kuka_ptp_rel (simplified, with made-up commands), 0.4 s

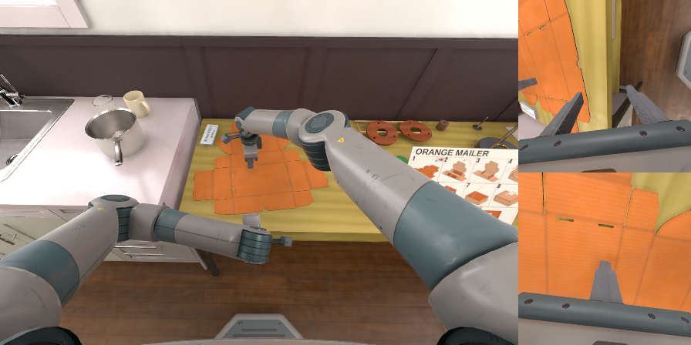R joints 74 -9 -121 32 102 -58 -54, 746 38 845, 10 1 -99, 99 12 10, 0. L joints 47 18 -99 119 15 -101 17, 448 26 854, 50 6 -86, -86 -11 -50, 90. Torso joints 867. Base. Head 0 52. Camera 132 1 1585, 61 0 -79, 0 -100 0

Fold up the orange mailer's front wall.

R: PTP_REL {A1 -5.88, A2 -6.32, A3 2.55, A4 -17.89, A5 1.70, A6 -1.51, A7 -11.22}
L: PTP_REL {A1 -1.47, A2 -0.22, A3 -1.31, A4 -4.67, A5 -1.91, A6 4.15, A7 0.08}
